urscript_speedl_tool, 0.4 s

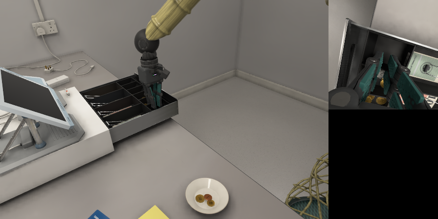R -74 446 775, 1 100 -8, -83 -3 -56, 14. Camera 527, -4 53 85, 100 8 0

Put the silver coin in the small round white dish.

speedl(in_tool([-0.001, -0.005, -0.002, 0.08, -0.03, 0.01]), a=5)
rq_move(174)
